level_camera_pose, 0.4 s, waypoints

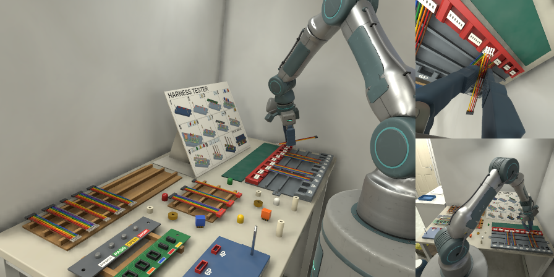R 360 391 1228, 31 94 17, 1 -18 98, 13. Base. Camera 466, 3 31 95, 100 -8 0
R590598557531594517501482598013 B500500500

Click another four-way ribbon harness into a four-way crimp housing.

R609602575537590522534465587007
